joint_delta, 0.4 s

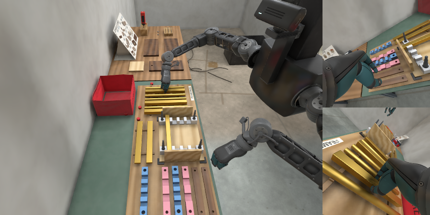R joints 49 81 -62 95 120 -55 -81, 500 -410 824, 18 0 -98, 26 96 5, 10, tips 15 29 124, 15 64 125, 7 44 71, -10 40 63. L joints 53 72 -44 131 59 -83 53, 476 275 971, 0 0 -100, -100 0 0, 12, tips 15 -28 124, 15 -66 125, 6 -44 74, -10 -40 66. Torso joints 256. Base. Camera 811 599 1698, -19 -68 -70, -96 28 -1

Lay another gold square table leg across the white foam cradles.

R520517518527487486556490t501511497i502489497m500500496r500500496 L500500500500499500500500t500500500i500501500m500500500r500500500 B500500500
